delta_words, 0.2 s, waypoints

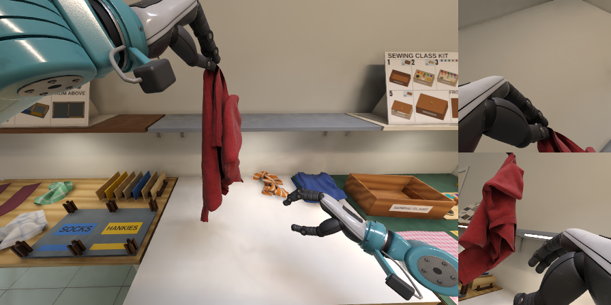R 162 320 272, -77 55 32, -18 -68 71, 44, tips 15 17 124, 21 76 126, 4 76 125. L -32 -23 320, 42 47 78, -22 88 -41, 0, tips 15 -38 125, 22 -49 125, 4 -48 126. Base. Head 0 28. Camera 1368, 0 46 89, 100 0 0

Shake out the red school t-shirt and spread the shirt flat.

R left 2 up 15 away 4 tipaway 4 ccw 4 tipright 4t500500500i500499499m500500500 L right 0 tipaway 0t504466484i496521489m502511493 B500500500
